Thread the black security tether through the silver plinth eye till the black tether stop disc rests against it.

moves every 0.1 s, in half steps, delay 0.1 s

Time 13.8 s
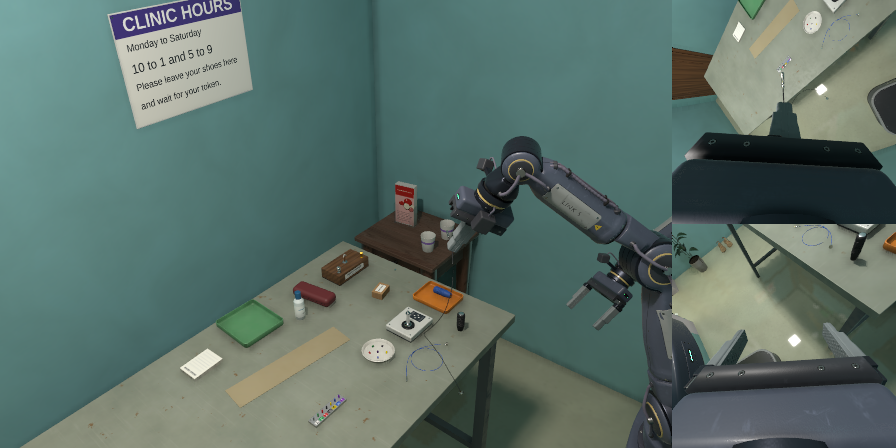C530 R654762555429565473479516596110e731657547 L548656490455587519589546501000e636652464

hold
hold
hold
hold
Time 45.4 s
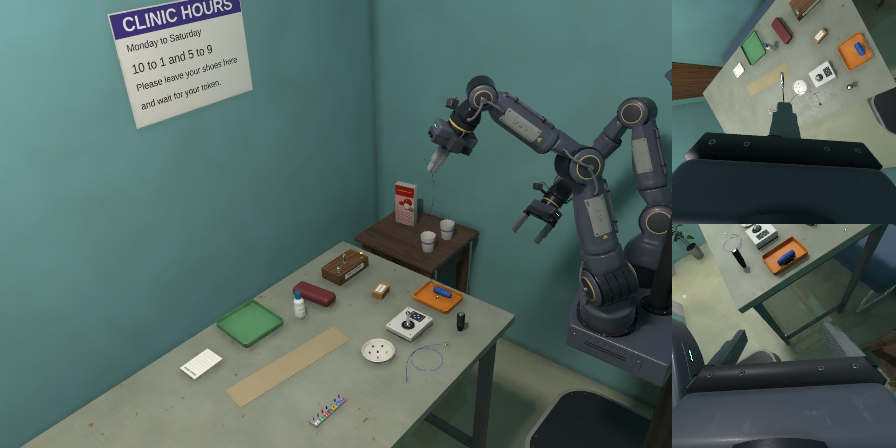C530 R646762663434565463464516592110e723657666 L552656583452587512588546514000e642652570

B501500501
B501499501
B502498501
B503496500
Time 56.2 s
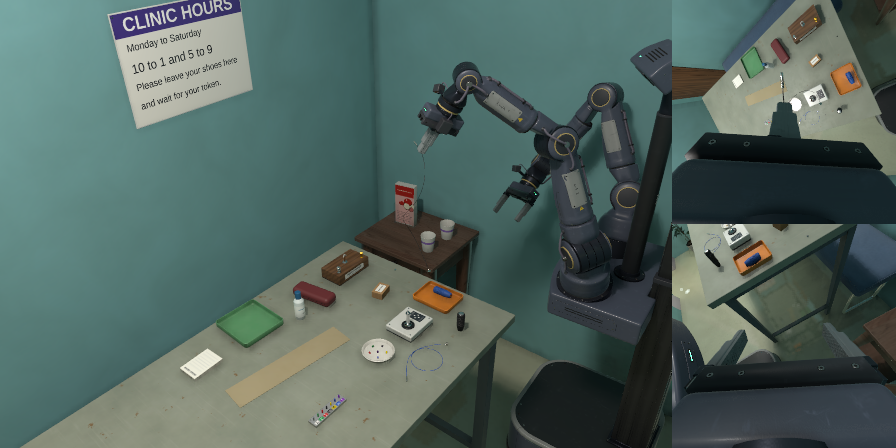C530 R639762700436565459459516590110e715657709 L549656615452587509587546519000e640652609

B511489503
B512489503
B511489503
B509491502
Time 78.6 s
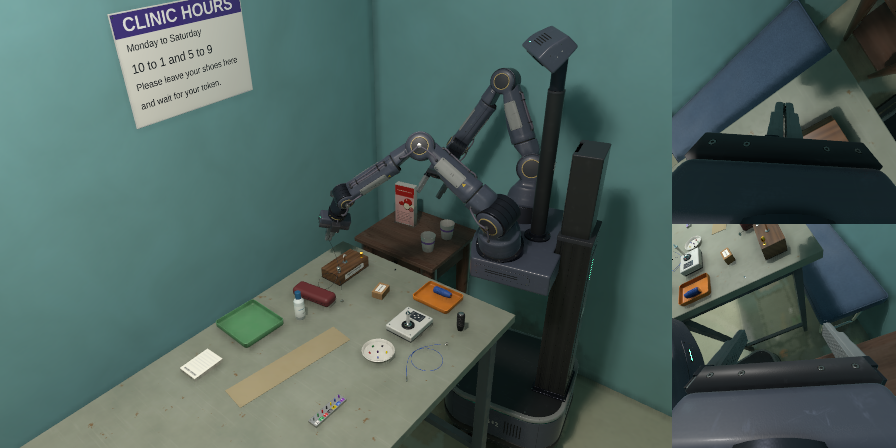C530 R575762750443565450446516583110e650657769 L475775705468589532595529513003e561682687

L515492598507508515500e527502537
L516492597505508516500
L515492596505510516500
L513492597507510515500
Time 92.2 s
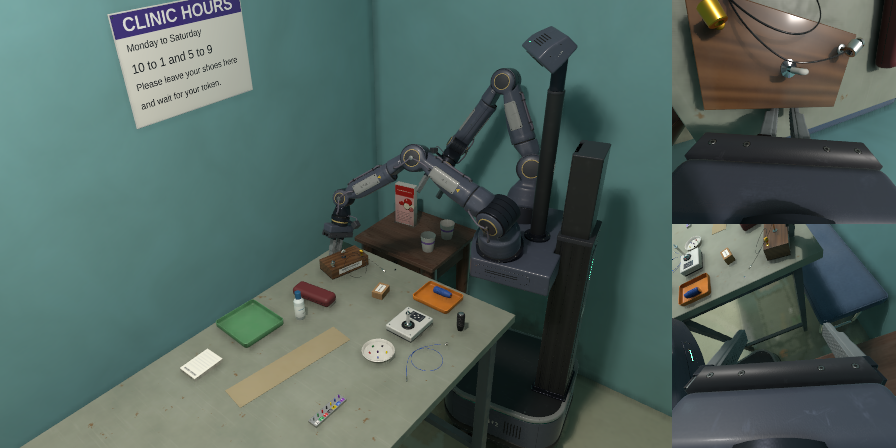C530 R575762750443565450446516583110e650657769 L479794694478593472424466445016e557697696

L499498470500480500500
L500500472500482500500
L500498472500482500500
L500498474500484500500
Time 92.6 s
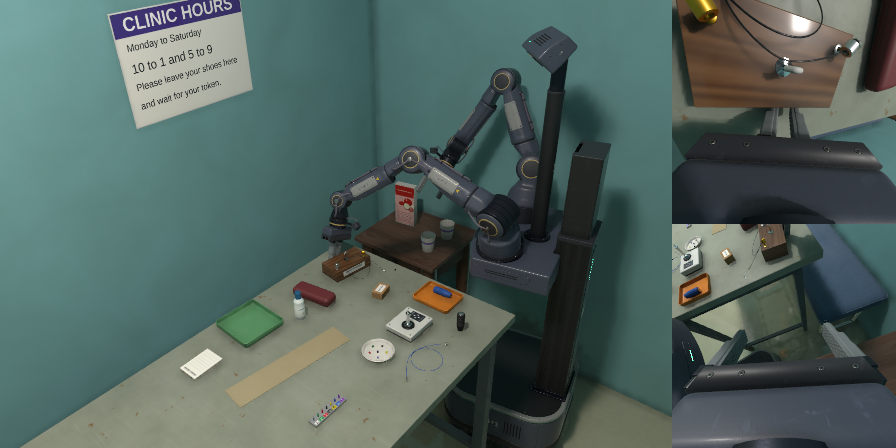C530 R575762750443565450446516583110e650657769 L479794688482593469432466435016e556698695

L501498479500486500500
hold
L502498496
hold
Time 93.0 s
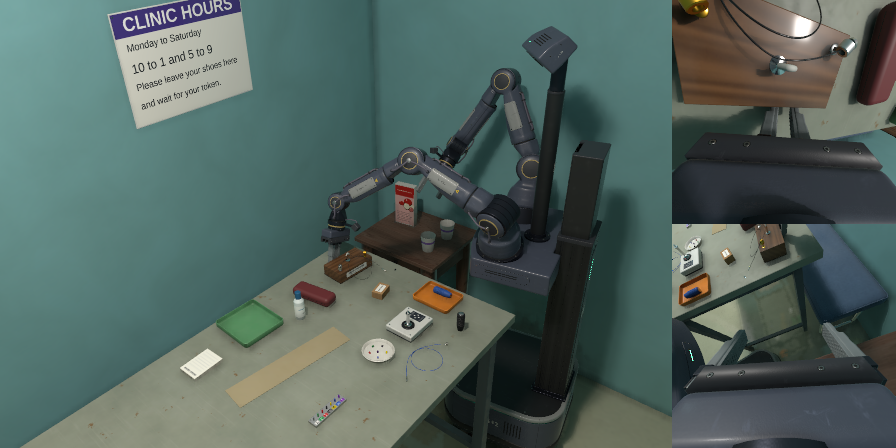C530 R575762750443565450446516583110e650657769 L479794686484593468436466431016e555699694

hold
L494490505
L487480510
L490462510
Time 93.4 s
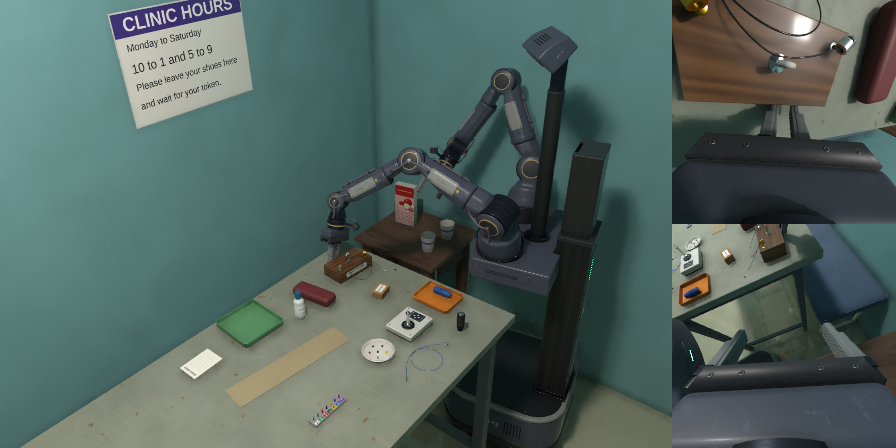C530 R575762750443565450446516583110e650657769 L477792687484593468436466431016e554699694

L495444507
L498420501500500500500
L500406500
L502406499
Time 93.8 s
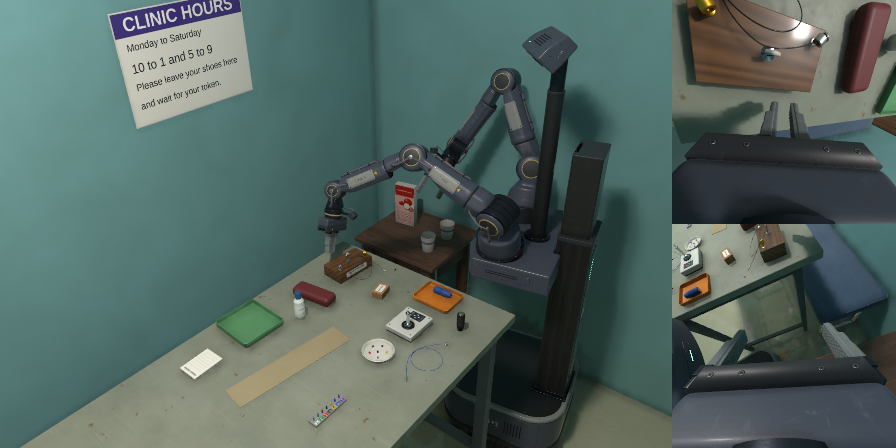C530 R575762750443565450446516583110e650657769 L476778687484593468436466431016e557692691

L503414498
L503432498e510480497
L502452499e507490499
L503476500
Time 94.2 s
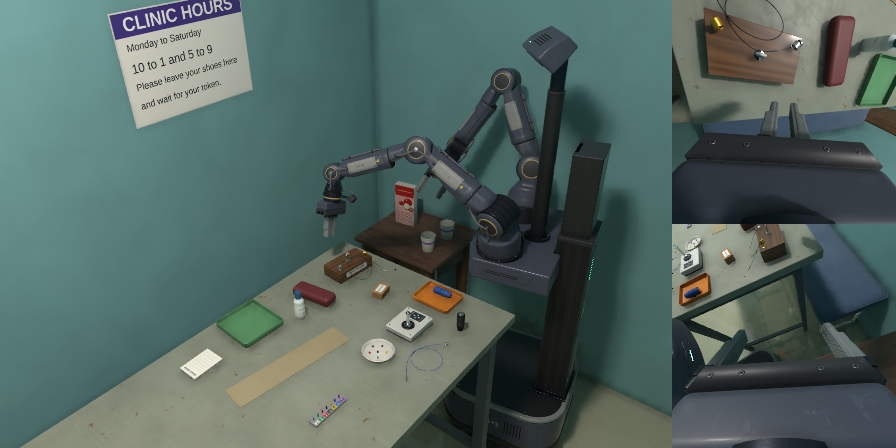C530 R575762750443565450446516583110e650657769 L477764687484593468436466431016e560687690

L502490499
hold
hold
hold
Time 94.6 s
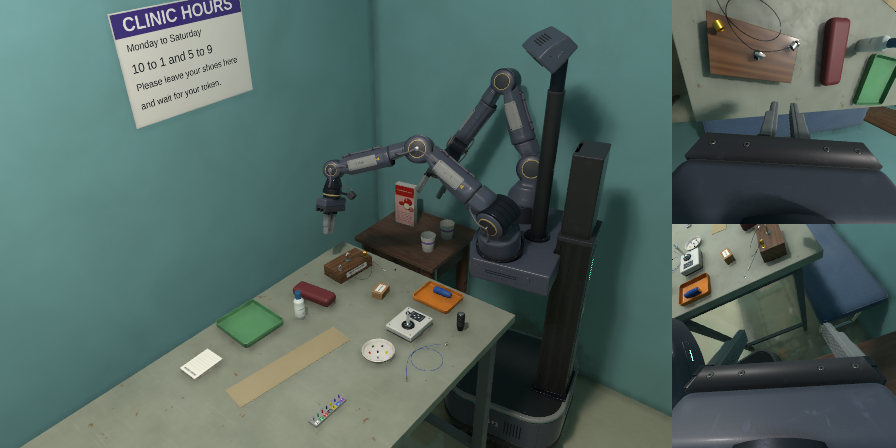C530 R575762750443565450446516583110e650657769 L476763687484593468436466431016e560686690

hold
hold
hold
hold
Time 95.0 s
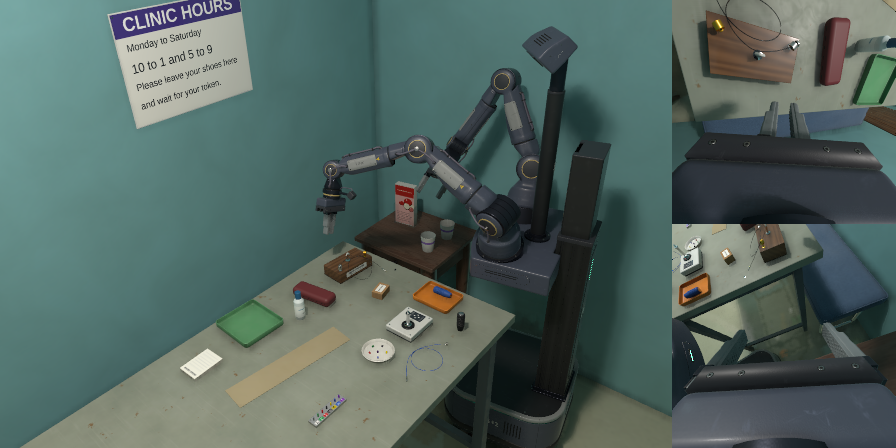C530 R575762750443565450446516583110e650657769 L476763687484593468436466431016e560686690

hold
hold
hold
hold
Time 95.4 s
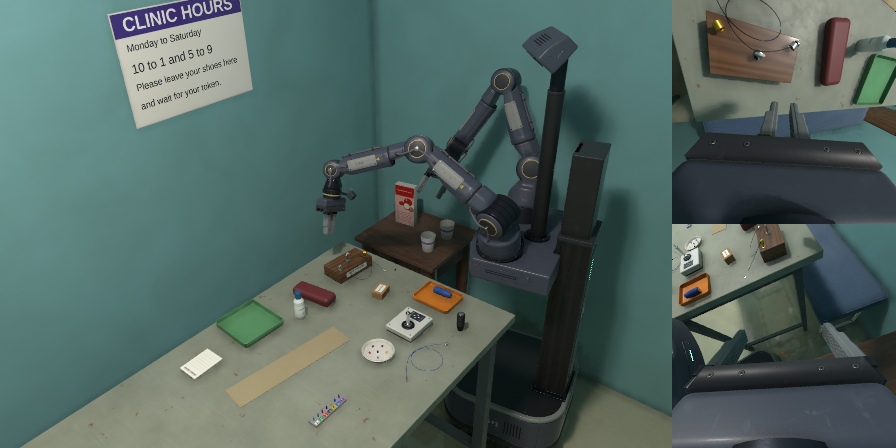C530 R575762750443565450446516583110e650657769 L476763687484593468436466431016e560686690

done
